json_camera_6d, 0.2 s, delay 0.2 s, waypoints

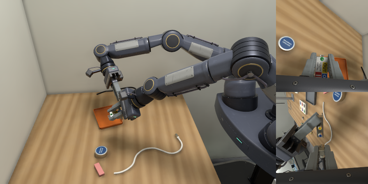R -77 21 987, 37 87 -34, -25 44 86, 11. L -103 88 933, -74 45 51, -23 -87 43, 24. Camera 723, -1 -84 -54
{"right": {"position": [-0.077, 0.021, 0.987], "rotation": [-0.896, 0.236, -0.377, -0.246, 0.442, 0.863], "gripper": 0.011}, "left": {"position": [-0.103, 0.088, 0.933], "rotation": [-0.636, -0.203, -0.745, -0.230, -0.872, 0.433], "gripper": 0.024}}

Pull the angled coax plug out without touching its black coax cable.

{"right": {"position": [-0.042, 0.025, 1.036], "rotation": [-0.835, 0.222, -0.503, -0.412, 0.354, 0.840], "gripper": 0.000}, "left": {"position": [-0.160, 0.081, 0.954], "rotation": [-0.725, -0.388, -0.569, -0.010, -0.820, 0.572], "gripper": 0.001}}
